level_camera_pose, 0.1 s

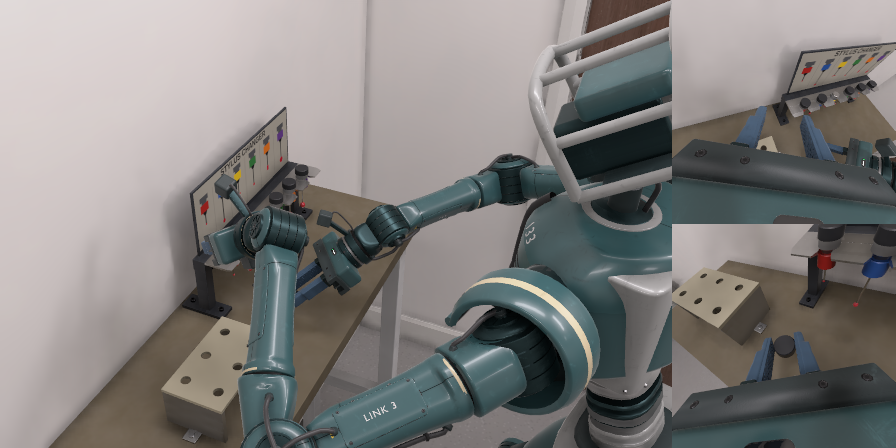R -70 907 1042, -79 57 -21, -26 0 97, 29. L -172 722 954, -47 57 67, 82 0 58, 48. Base. Camera 982, 0 59 81, 100 -1 0
R482727511421557479474500597029 L457680489453557567582500558048 B500500500

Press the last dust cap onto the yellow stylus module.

R482719521419557486482500598000
